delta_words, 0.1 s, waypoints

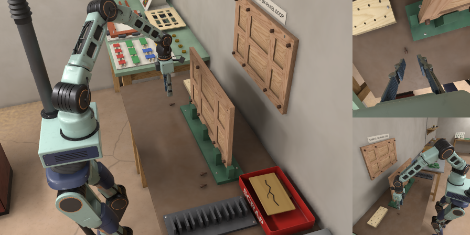R -87 1058 1574, 4 100 1, 27 0 -96, 40. Base. Camera 1953, -3 62 79, 100 5 0

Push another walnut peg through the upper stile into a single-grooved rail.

R left 1 down 23 away 11 tipaway 1 B500501500
